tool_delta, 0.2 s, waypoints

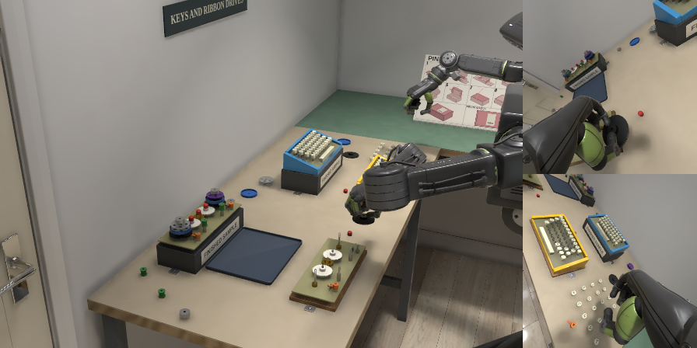R 565 692 2044, -1 100 0, -99 -1 -12, 10, tips 17 29 106, 17 65 108, 6 43 74, -10 40 66, -21 39 59. L 279 777 1423, 0 100 0, 98 0 -22, 6, tips 18 -32 107, 18 -60 108, 7 -45 62, -10 -43 56, -22 -41 51. Base. Camera 1687, 0 41 91, 100 0 0

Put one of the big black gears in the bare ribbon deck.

R500500500500500500501t500500500i500500500m500500500r500500500l501500500 L458484481499500500494t500497498i501506497m500500501r500501500l500500500 B500500500
